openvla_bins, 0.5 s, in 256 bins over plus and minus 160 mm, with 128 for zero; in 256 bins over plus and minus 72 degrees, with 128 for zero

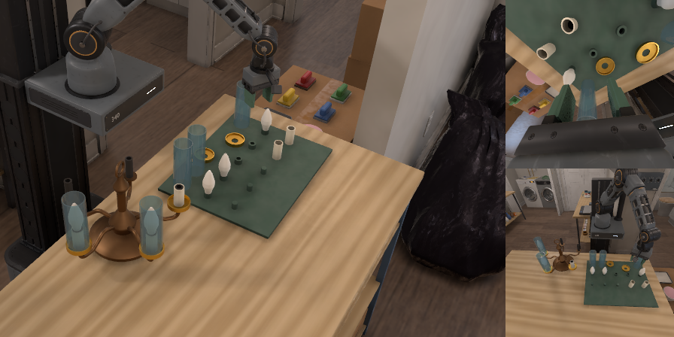R 17 -205 1921, -9 76 64, -82 31 -48, 53. Base. Camera 1259, 9 -76 -64

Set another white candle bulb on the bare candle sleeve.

151 125 187 128 130 129 145 128 128 128
